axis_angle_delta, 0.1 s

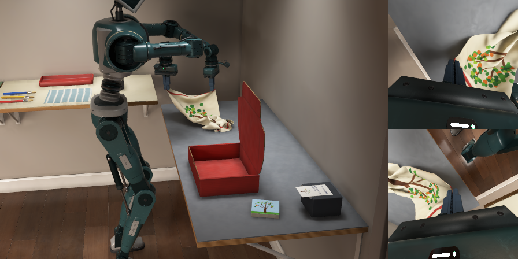R 251 118 177, 2 2 -100, -92 40 -1, 3. L 502 200 134, 3 1 -100, -52 -86 -2, 2. Base. Camera 35 -2467 996, 13 92 -38, 99 -14 -1

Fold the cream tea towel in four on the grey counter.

right position: 0.0 -3.2 3.7; rotation: -0.09 -0.13 0.99 7.1; gripper: 0.1
left position: -2.9 -0.8 4.4; rotation: -0.05 -0.04 1.00 10.5; gripper: 0.0
base: 0.0 0.0 0.0
